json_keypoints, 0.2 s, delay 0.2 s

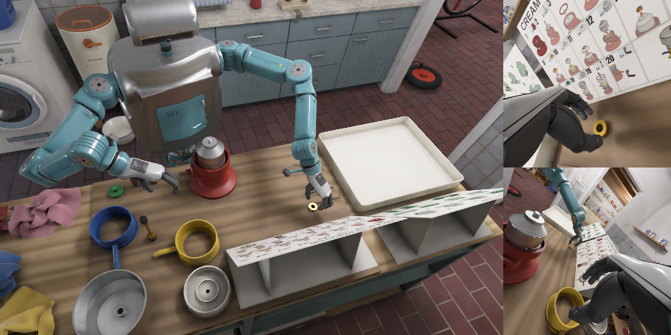R 497 -201 1055, 10 14 -99, 57 81 17, 58, tips 15 11 124, 24 83 125, 6 84 126. L 683 274 859, 0 0 -100, -96 -27 0, 41, tips 15 -19 124, 24 -75 125, 7 -75 125. Base. Camera 1018 -246 1767, -51 35 -79, 52 85 4
{"right": {"points": [485.5, -217.7, 1172.9, 475.2, -232.5, 1048.0, 519.3, -169.7, 1061.2], "thumb": [14.9, 10.5, 124.5], "index": [24.0, 83.0, 125.5], "middle": [6.3, 83.7, 125.6]}, "left": {"points": [683.6, 274.5, 979.3, 654.1, 266.2, 859.3, 712.7, 282.8, 859.2], "thumb": [15.2, -18.9, 124.4], "index": [23.6, -74.9, 125.5], "middle": [6.5, -74.8, 124.8]}, "base": [0.0, 0.0, 0.000]}

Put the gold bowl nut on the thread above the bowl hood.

{"right": {"points": [485.5, -217.9, 1172.8, 474.9, -232.8, 1047.9, 519.4, -169.6, 1061.2], "thumb": [15.0, 10.3, 124.4], "index": [24.0, 83.2, 125.5], "middle": [6.2, 83.9, 125.7]}, "left": {"points": [683.7, 273.5, 965.7, 654.5, 265.3, 845.7, 713.1, 282.0, 845.8], "thumb": [15.4, -18.8, 124.5], "index": [23.6, -74.3, 125.6], "middle": [6.5, -74.9, 124.6]}, "base": [-0.1, -0.1, 0.000]}
